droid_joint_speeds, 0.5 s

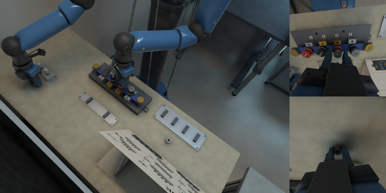R joints 24 16 62 0 -78 -25, 477 -393 815, 0 0 -100, 1 -100 0, 27. L joints -42 -2 101 0 -99 -167, 333 -17 908, 0 0 -100, 50 87 0, 34. Torso joints 817. Base. Camera 787 203 1588, -53 -12 -84, -41 90 13

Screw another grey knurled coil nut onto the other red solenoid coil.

[0.00, -0.05, 0.19, 0.00, -0.14, -0.01, 0.85, 0.01, 0.00, 0.10, 0.00, -0.10, 0.02, 0.63, 0.000, 0.000, 0.000, 0.000]
